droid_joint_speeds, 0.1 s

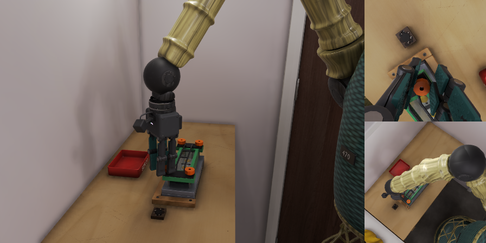R joints 150 -1 16 116 -11 -34 -5, 641 -73 983, 1 2 -100, 48 -88 -1, 25. Torso joints 608. Camera 631 663 1364, -5 -94 -34, -100 5 1

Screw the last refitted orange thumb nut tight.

[0.08, -0.36, -0.36, 0.00, 0.92, -0.01, 1.36, 0.81, 0.000]
